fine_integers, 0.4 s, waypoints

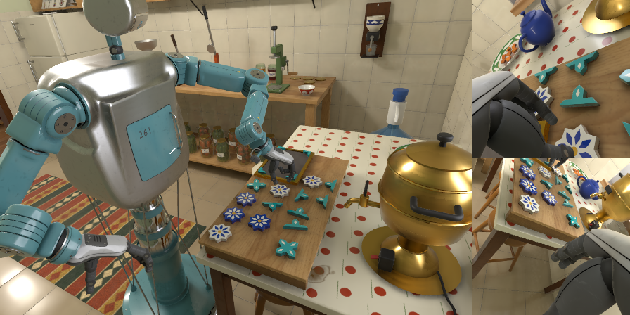R 307 -369 196, 0 0 -100, 57 82 0, 96, tips 15 -12 123, 21 106 124, 4 106 125. L 484 191 130, -1 3 -100, -81 -58 -1, 19, tips 15 -23 125, 15 -70 125, 6 -44 74. Base. Camera 750 -607 694, -42 77 -48, 89 45 -8
30728,-36894,19591,9410,29954,-43,9600,1509,-1206,12307,2121,10566,12424,406,10634,12532,48359,19139,12977,-27731,14276,383,1877,1488,-2327,12464,1527,-7017,12497,644,-4390,7411,0,0,0

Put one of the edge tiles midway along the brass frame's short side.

30746,-36914,19555,9411,29955,-34,9600,1500,-1198,12309,2123,10560,12426,403,10630,12534,48060,10063,10965,-25542,18301,-5,1846,1557,-2395,12383,1518,-7031,12495,640,-4388,7419,13,-4,-1
